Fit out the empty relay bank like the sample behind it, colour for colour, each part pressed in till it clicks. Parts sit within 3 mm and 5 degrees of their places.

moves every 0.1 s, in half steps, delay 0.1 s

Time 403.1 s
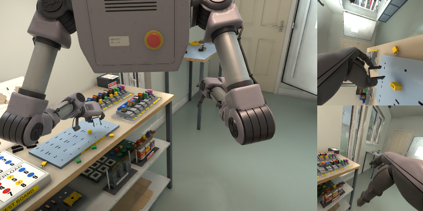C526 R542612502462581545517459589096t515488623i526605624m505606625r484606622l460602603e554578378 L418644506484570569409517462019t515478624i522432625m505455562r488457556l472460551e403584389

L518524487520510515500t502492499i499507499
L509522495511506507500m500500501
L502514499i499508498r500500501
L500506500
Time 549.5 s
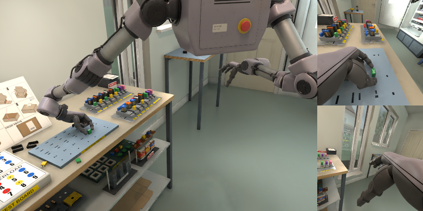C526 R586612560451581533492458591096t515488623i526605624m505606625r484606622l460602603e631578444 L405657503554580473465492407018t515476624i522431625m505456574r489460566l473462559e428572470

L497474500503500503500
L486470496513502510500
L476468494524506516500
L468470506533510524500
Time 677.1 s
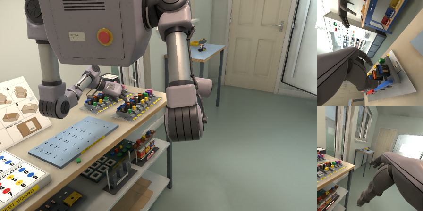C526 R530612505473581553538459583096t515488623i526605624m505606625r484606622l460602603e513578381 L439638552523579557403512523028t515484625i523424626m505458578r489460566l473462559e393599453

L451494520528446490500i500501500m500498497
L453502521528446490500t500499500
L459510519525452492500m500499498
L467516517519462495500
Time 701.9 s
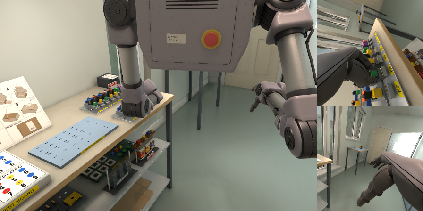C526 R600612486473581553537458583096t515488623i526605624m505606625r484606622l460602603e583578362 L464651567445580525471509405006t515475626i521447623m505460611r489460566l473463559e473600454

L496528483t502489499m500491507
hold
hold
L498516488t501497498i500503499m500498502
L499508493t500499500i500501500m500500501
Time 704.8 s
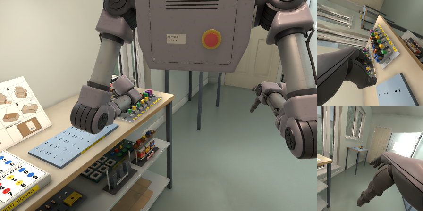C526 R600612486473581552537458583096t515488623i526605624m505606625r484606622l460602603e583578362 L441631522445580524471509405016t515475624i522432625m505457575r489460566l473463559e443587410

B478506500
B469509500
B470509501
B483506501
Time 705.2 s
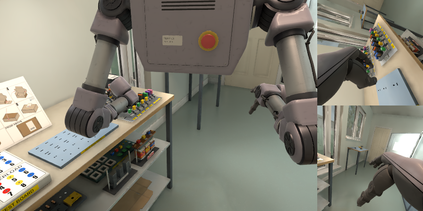C526 R595612477473581552537459583096t515488623i526605624m505606625r484606622l460602603e577578352 L436631514445580524471508405016t515475624i522432625m505457575r489460566l473463559e437587400

hold
hold
hold
hold
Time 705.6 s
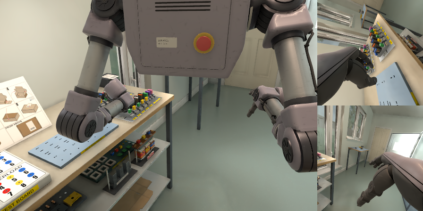C526 R593612475473581553537458583096t515488623i526605624m505606625r484606622l460602603e577578351 L435631512445580524471509405016t515475624i522432625m505457575r489460566l473463559e436587399

hold
hold
L508488516499498496500
L518476537497496490500
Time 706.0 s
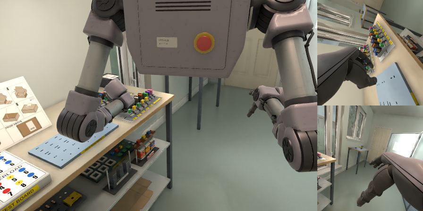C526 R593612475473581552537459583096t515488623i526605624m505606625r484606622l460602603e577578351 L435631512445580523472508405016t515475624i522432625m505457575r489460566l473463559e437588400

L533472571495492481500
L545476598492490475500
L554482617491488471500
L555490618491488468500
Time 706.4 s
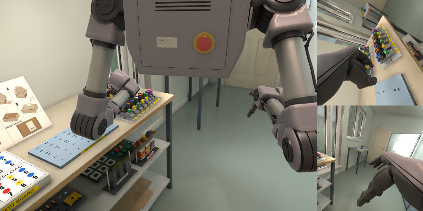C526 R593612475473581552537458583096t515488623i526605624m505606625r484606622l460602603e577578351 L442626528456588517478508403016t515475624i522432625m505457575r489460566l473463560e446597422

L555498616491488468500
L553504613491488468500
L554510614491488468500
L552516615491488468500
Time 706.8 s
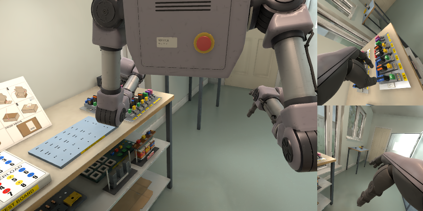C526 R593612475473581552537458583096t515488623i526605624m505606625r484606622l460602603e576578351 L453626549474596509487506401016t515475624i522432625m505457575r489460566l473463560e453599443

L550526609492488472500
L548536604492488472500
L533540571496492480500
L518540540498496488500
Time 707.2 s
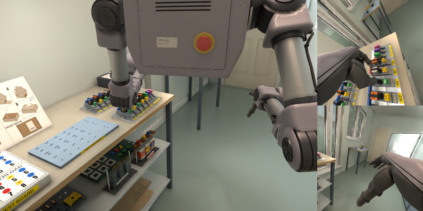C526 R593612475473581552537458583096t515488623i526605624m505606625r484606622l460602603e577578351 L466632574497600500498500400016t515475624i522432625m505457575r489460566l473463560e462593470

L506530510
L503516503
hold
hold
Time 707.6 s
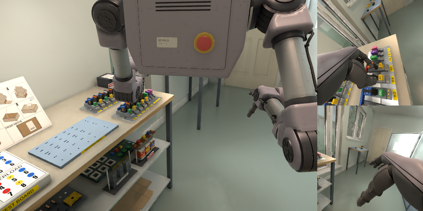C526 R593612475473581552537458583096t515488623i526605624m505606625r484606622l460602603e577578351 L468637577500600499499499400016t515475624i522432625m505457575r489460566l473463560e463592472

hold
L499500498i500499500
Lt515494500i501489501m500500505r500500501
Lt539476493i503464498m500489531r500501516l500500506
Lt549457477i506445486m500446550r499475548l499493528
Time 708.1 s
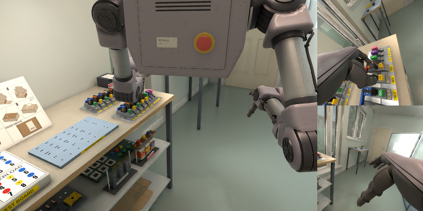C526 R593612475473581552537459583096t515488623i526605624m505606625r484606622l460602603e577578351 L467637577500600500499500400016t519474625i523429626m505457576r489460566l473463560e463592472

Lt535443462i506442473m500403528r494423547l492457543
Lt501443457i504466479m500404493r492403516l484422522
Lt487462471i502485488r493427487l484425495
Lt491487490i501494494m500489492r497470483l492464488
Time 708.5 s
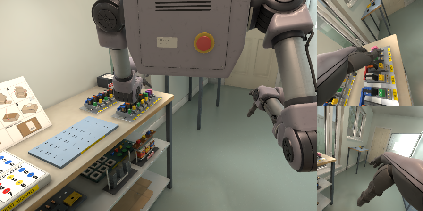C526 R593612475473581552537459583096t515488623i526605624m505606625r484606622l460602603e577578351 L467637577500600500499500400031t566406581i530363603m505356611r482376614l461403602e463592472

Lt497501502i499506506m500508506r499491492l498492493
Lt497515511i496536524m500545520r502519511l501505504
Lt487528512i492571527m500587501r507569513l509540513
Lt475539507i492578514m500590463r508594479l515572493
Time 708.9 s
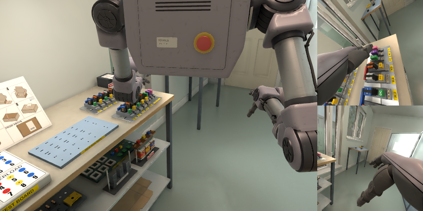C526 R593612475473581552537459583096t515488623i526605624m505606625r484606622l460602603e577578351 L467637577500600500499500400011t557407583i527382619m505381623r482373612l458387594e463592472

Lt468542496i495557499m500555454r505572453l513567467
Lt477528493i498527495r502529454l507535458
Lt487515494m500503491l501508475
Lt496503497m500501494r500500492
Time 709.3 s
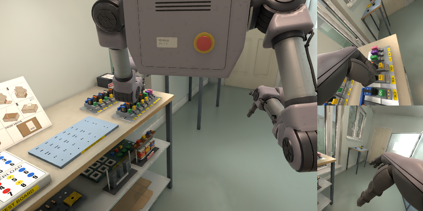C526 R593612475473581552537459583096t515488623i526605624m505606625r484606622l460602603e577578351 L467637577500600500499500400000t525452583i521451625m505456580r489460571l473462565e463592472

L500504500t497503498m500500495l500500497
L500520500
L500538497
L500546497
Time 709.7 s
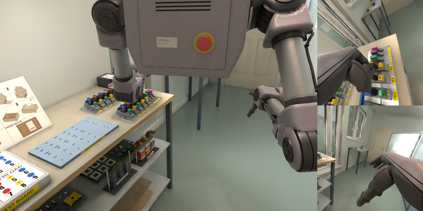C526 R593612475473581552537458583096t515488623i526605624m505606625r484606622l460602603e577578351 L467640577500600500499500400000t521456580i520453624m505457575r489460566l473462560e463592472

L499542498
L500526500502498499500
L500514500
L500512497500500500500i500497501
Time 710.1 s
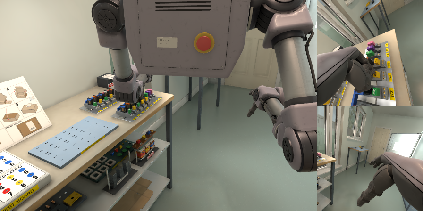C526 R593612475473581552537458583096t515488623i526605624m505606625r484606622l460602603e577578351 L467647577500600500499500400000t521456580i520454624m505457575r489460566l473462560e464592472

L501520492
L498528486
L499534480i500496502
L498536478
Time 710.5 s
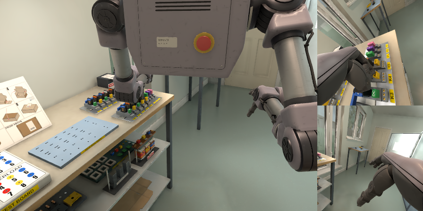C526 R593612476473581553537458583096t515488623i526605624m505606625r484606622l460602603e577578351 L468647578501600502499502400000t521456580i520455623m505457575r489460566l473462560e464593471

Li500496502
Li500496501
hold
Li500495502
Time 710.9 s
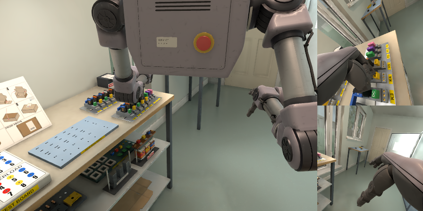C526 R593612476473581553537458583096t515488623i526605624m505606625r484606622l460602603e577578351 L468647578501600503499503400000t521456580i520456623m505457575r489460566l473462560e464593471

Li501493503
L499532477i501493502
L499522483i501494502
L498512488
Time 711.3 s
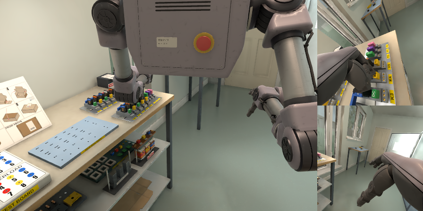C526 R593612476473581553537458583096t515488623i526605624m505606625r484606622l460602603e577578351 L468647577501600502499502400000t521456580i520456623m505457575r489460566l473462560e464593471

L499502493
L499494496
L499482498i500495501
L500466503i500497501
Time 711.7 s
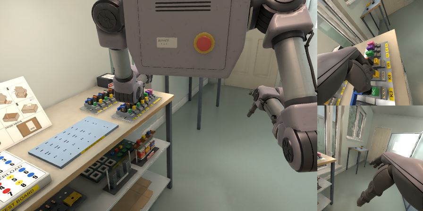C526 R593612475473581552537459583096t515488623i526605624m505606625r484606622l460602603e577578351 L467647576500600500499500400000t521456580i520454624m505457575r489460566l473462560e464593471

L498450501i500499500
L493436495501504502500i500499501
L473418483503518503500
L452408470502532506500i500499500
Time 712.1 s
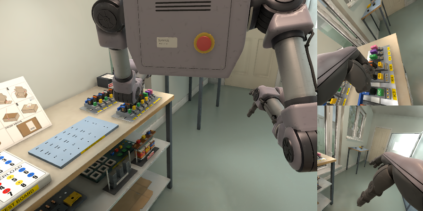C526 R593612475473581552537459583096t515488623i526605624m505606625r484606622l460602603e577578351 L466635576500600501497501400000t521456580i520453624m505457575r489460566l473462560e460593470

L429424455504546507500
L418450446503556510500i500501500
L430482451503550510500
L449500464502538506500
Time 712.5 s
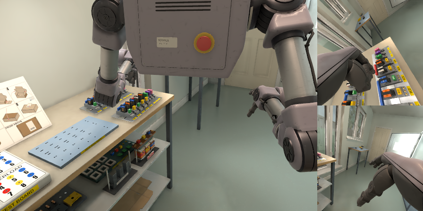C526 R593612475473581552537459583096t515488623i526605624m505606625r484606622l460602603e577578351 L452621567493600505464502407000t521456580i520453625m505457575r489460566l473462560e435590463

L475510482501520502500
L488508495
L497504500i500499500
hold
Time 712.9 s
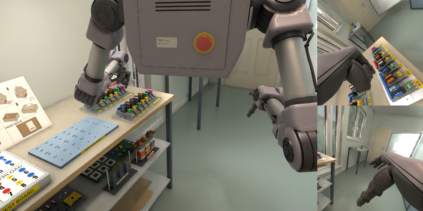C526 R593612475473581552537459583096t515488623i526605624m505606625r484606622l460602603e577578351 L447623563493599507452503412000t521456580i520453624m505457575r489460566l473462560e429588460

hold
Li500498501
Li500498501
hold
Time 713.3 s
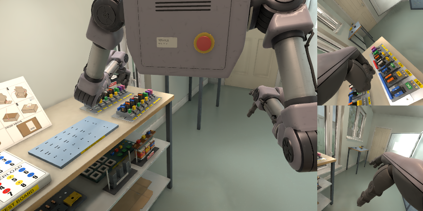C526 R593612475473581552537459583096t515488623i526605624m505606625r484606622l460602603e577578351 L447623563493599507453503412000t521456580i520454624m505457575r489460566l473462560e428588460

hold
L501502502
hold
hold
hold
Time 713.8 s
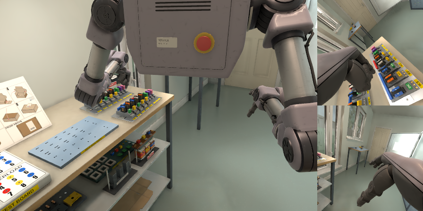C526 R593612475473581552537459583096t515488623i526605624m505606625r484606622l460602603e577578351 L447623564493599507453503412000t521456580i520453625m505457575r489460566l473462560e429589460

hold
Lt500500508i501491503
Lt498508529i502472505
Lt495532542i504455502
Lt495549533i504453497
Lt497545514i503468495
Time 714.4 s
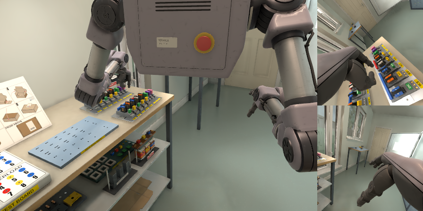C526 R593612475473581552537459583096t515488623i526605624m505606625r484606622l460602603e577578351 L447623564493599507453503412034t516484623i524413629m505457575r489460566l473462560e429589460

Lt499528500
hold
hold
hold
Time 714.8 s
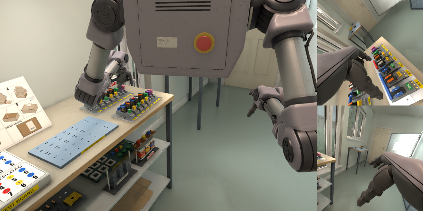C526 R593612475473581552537459583096t515488623i526605624m505606625r484606622l460602603e577578351 L447623564493599507453503412068t515511623i525400626m505457575r489460566l473462560e429589460

hold
hold
hold
hold
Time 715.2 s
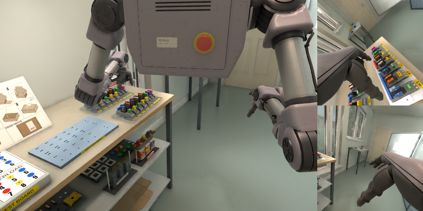C526 R593612475473581552537459583096t515488623i526605624m505606625r484606622l460602603e577578351 L447623564493599507453503412069t515512623i525400626m505457575r489460566l473462560e429589460

hold
hold
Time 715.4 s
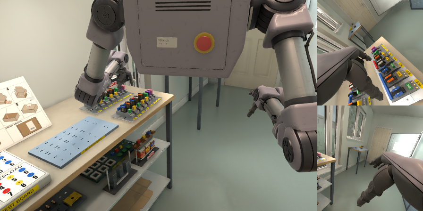C526 R593612475473581552537459583096t515488623i526605624m505606625r484606622l460602603e577578351 L447623564493599507453503412069t515512623i525400626m505457575r489460566l473462560e429589460

hold
hold
hold
hold
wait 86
done
